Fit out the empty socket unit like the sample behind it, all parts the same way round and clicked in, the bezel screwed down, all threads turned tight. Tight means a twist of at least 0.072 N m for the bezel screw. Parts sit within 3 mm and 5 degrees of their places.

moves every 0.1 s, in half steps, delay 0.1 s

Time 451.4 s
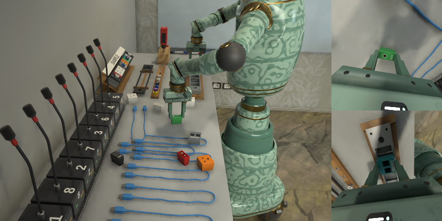C528 R543655681498600500600502491044e590596738 L511665539500600500402500481044e549579485

R500528500
R500532500
R502538499
R502532499 L498500501
hold
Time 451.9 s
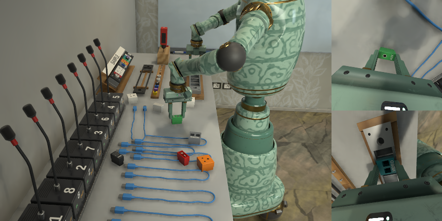C528 R543659682498600501600502491044e590597737 L511665539500600500402500481044e549579485

R502514499
R502504499
R502502499
hold
hold
R502502499497500500514 L502478506
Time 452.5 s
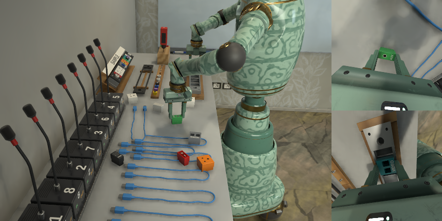C528 R543659682498600501600502491044e590597737 L511665539500600500402500481044e549579485

L505458519500504500500
L513452549500530500500
R502498499 L520458580500560500500
R500484500 L523466599500578500500
R500464506 L525472607500584500500
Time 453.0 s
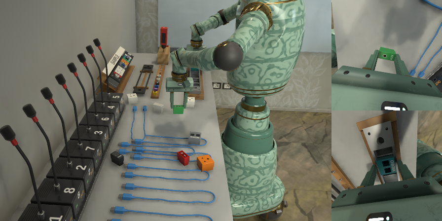C528 R543659681498600500600502491058e590597737 L514655549500600500400500504044e546579487

R501446526 L527478610500586500500e427530569
R501438551 L527482610500586500500e426528580
R501446582 L527484610500586500500
R502460602500500497476 L527488610502586499500
R500476609 L527490610502586499500
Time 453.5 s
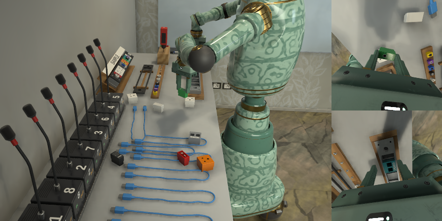C528 R543646692498600500600502491058e596587743 L521649579499600499434500575044e527588507

R501488607 L527490610500586500500
R502500592 L527490610500586500500
R502508574 L528492612500586500500
R501512551 L527494610502586499500e488524617
R501512533 L526496612503586500500
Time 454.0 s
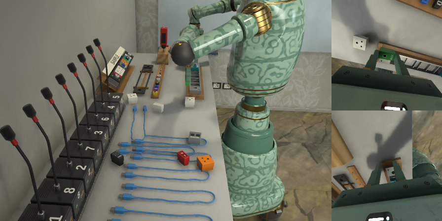C528 R544643718499600499600501491034e610578747 L528647609500600499511501599044e514593538

R502508514 L527498610503586500500
L527498610503586500500
L526500612503586500500
L526500612503584500500e539524608
L526502612503584500500e550524604
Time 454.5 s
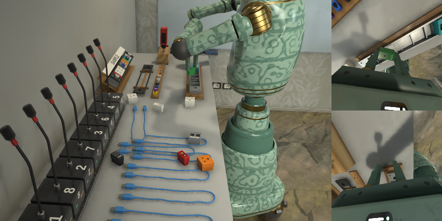C528 R544645723499600500600501491034e611578747 L535646640500600499581501559044e517598570

L525506607501582502500e558518600
L524508597501568502500
L520510583503550500500
L513508562503526500500
L508508540
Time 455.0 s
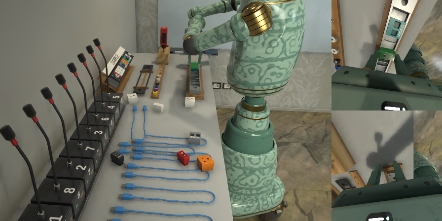C528 R544645723499600500600501491034e611578747 L542648667500600499600500495044e532601596

L504506520
hold
hold
hold
hold
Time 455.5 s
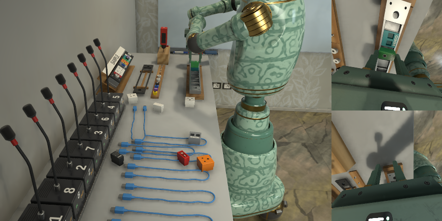C528 R544645723499600500600501491034e611578747 L543649673499600500600501491044e536600601

hold
L502508496502500499500
L503518495
L503522497
L502522499501500502500
L502518499
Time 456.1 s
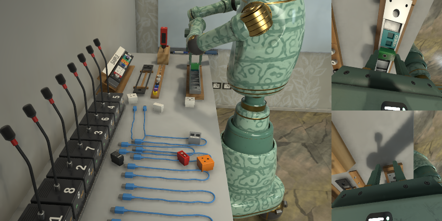C528 R544645723499600500600501491034e611578747 L544652672500600500600500492044e536602600

L500512500
L500510500
L501512502
L501518502
L500524500
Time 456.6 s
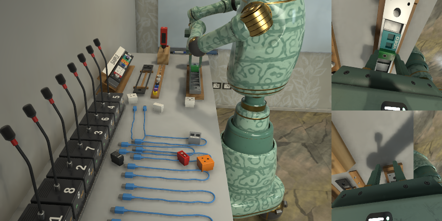C528 R544645723499600500600501491034e611578747 L544656673499600501600501492044e537604600

L500532497
L500534497
L502532499
L502526499
L500518497
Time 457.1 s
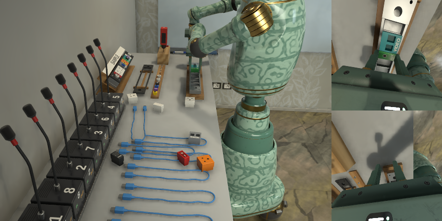C528 R544645722499600500600501491034e611578747 L544659673499600501600501491044e539605600

L500508497
L500506497
hold
hold
hold
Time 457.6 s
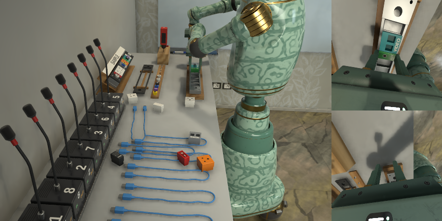C528 R544645723499600500600501491034e611578747 L544659673499600501600501491044e538606600

L502506499500498500514
hold
hold
hold
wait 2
L499498498
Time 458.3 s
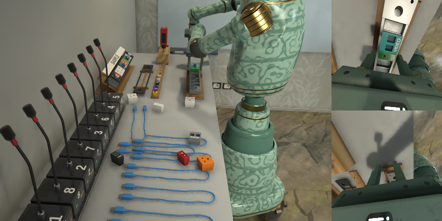C528 R544645723499600500600501491034e611578747 L544660673499600501600501492058e539606600

L495482497
L485462489499498498505
L465456459499484498500
L447460424500468500500
L447468396500450500500
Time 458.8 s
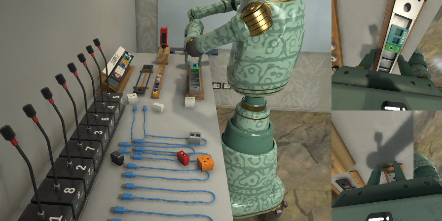C528 R544645723499600500600501491034e611578747 L538652667499600501600501500063e534604596

L457474380500438500500
L466480372499434498500e445490379
L472486370499432498500e457488374
L475488367499432498500e469482372
L479490366499432498500e482478369
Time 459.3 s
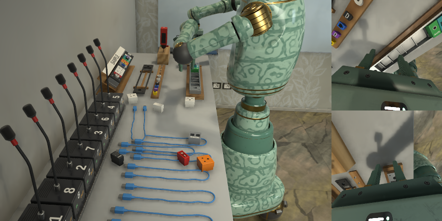C528 R544645723499600500600501491034e611578747 L528647634498600502583500556063e518602565

L484494365499432498500e495476369
L486496365497434497500e508474366
L488496364497434497500e523474366
L489496366497432500500
L492498366497432500500
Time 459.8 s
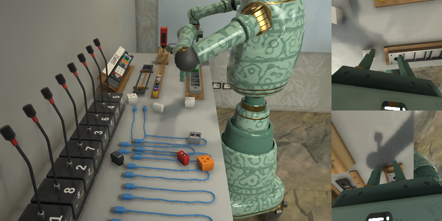C528 R544645723499600500600501491034e611578747 L523645598499600501535499594063e518596528

L494500365499432498500
L496502365499432498500
L496502365499434498500
L498502366499434498500
L499502368499434498500
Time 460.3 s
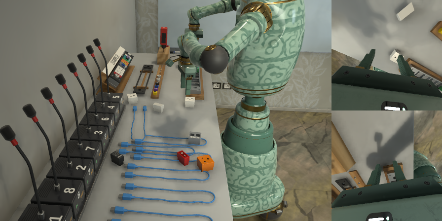C528 R544645723499600500600501491034e611578747 L521645561499600500472499596063e538584494

L499504368497434500500
L500506367498434501500
L503506367500434500500
L506506367500434500500
L507508369499434498500
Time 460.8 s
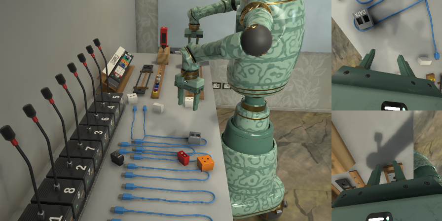C528 R544645723499600500600501491034e611578747 L522647525500600500420500561063e565563477

L509510370499434498500
L513512369500434500500e548464499
L516514369498434501500e541476499
L520518371498434501500
L524520376500438500500
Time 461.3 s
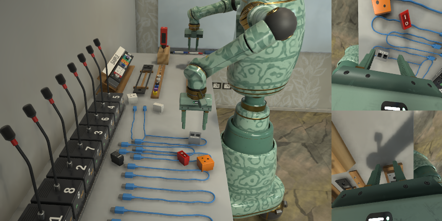C528 R544645723499600500600501491034e611578747 L525651489500600500400500501063e580551476

L528522390500456500500
L529522410499476498500
L525518437497490500500
L519512461
L512506480
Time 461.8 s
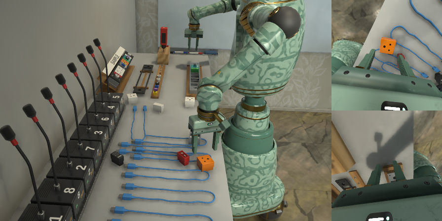C528 R544645722499600500600501491034e611578747 L532656465500600500404500472063e583550476

L505502493500500500500
L500500500
hold
hold
hold
L499512498500496500500
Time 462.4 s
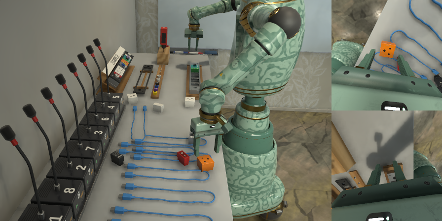C528 R544645723499600500600501491034e611578747 L533657463500600500404500472063e583550476

L499526498500492500500
L499530498
L500528500
L500522500
L500514500
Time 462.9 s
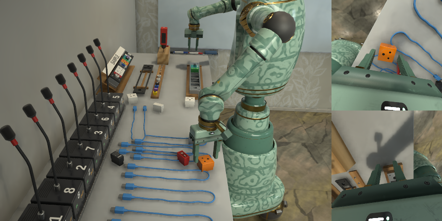C528 R544645723499600500600501491034e611578747 L532663463500600500405500469063e579553476

L502506499
L500502500500500500460
L500500500500500500460
L500500500500500500460
hold
hold
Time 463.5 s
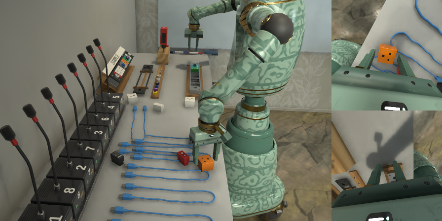C528 R544645723499600500600501491034e611578747 L532665463500600500405500469063e578555475

L501498502500500500460
L501498502500500500490
L500498500500500500490
L500500500500500500490
L500500500
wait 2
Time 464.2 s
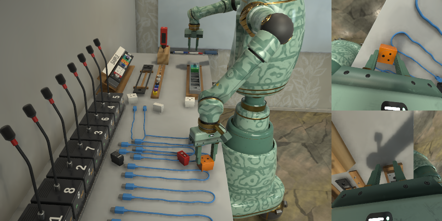C528 R544645723499600500600501491034e611578747 L532665463501600500405500469044e578555475

L500494500
L500476500
L498452501
L489430509e531472503
L476420525500504500500e529472504
L463442562502526499500e510486502
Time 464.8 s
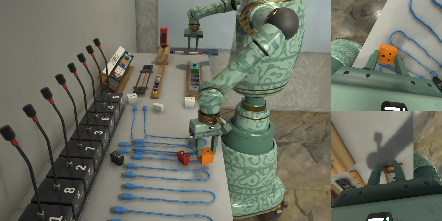C528 R544645723499600500600501491034e611578747 L531653464500600499405500469044e584548476

L455472603502550499500e489506499
L461488624500564500500
L471490631500568500500
L484492633502570499500
L490496634503570500500
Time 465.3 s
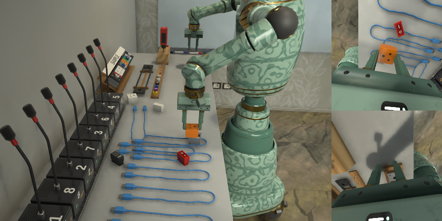C528 R544645723499600500600501491034e611578747 L522646490501600499401501513044e580550476

L493498631501570502500
L495496632500570500500
L500496633502570499500
L501498632502570499500
L501500632500570500500
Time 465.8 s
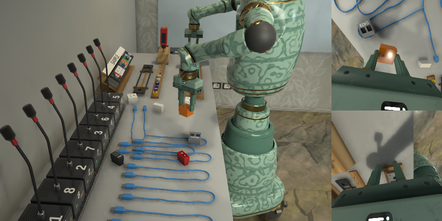C528 R544645723499600500600501491034e611578747 L520645526500600499431501572044e565562477

L504500632501570502500e406580550
L507498633503570500500
L507498633500570500500
L510500633500570500500
L511500632500570500500
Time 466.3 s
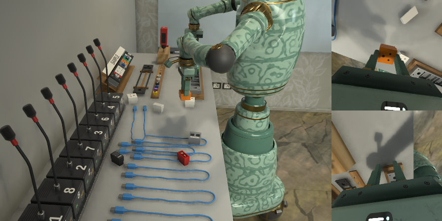C528 R544645723499600500600501491034e611578747 L521645566500600499498501600044e534588499

L514502632502570499500
L515502633502570499500
L518500634501570502500
L520500632503570500500
L521502631502570499500
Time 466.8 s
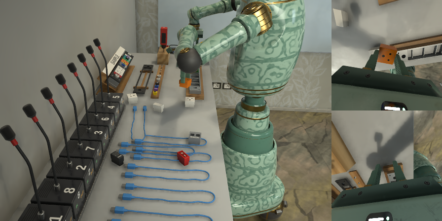C528 R544645723499600500600501491034e611578747 L524645599499600499556501583044e519596527

L524504631502570499500e494528636
L527504632503570500500e511528634
L530504629503570500500e523524630
L534506628502570499500e536520627
L539510624502566499500e546520621
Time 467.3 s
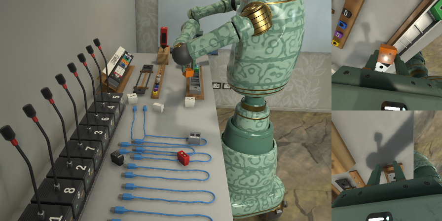C528 R544645723499600500600501491034e611578747 L531646635499600499595501530044e518601564

L541508609503548500500e550514604
L540508589503528500500
L533508564503514500500
L523506540
L513504518
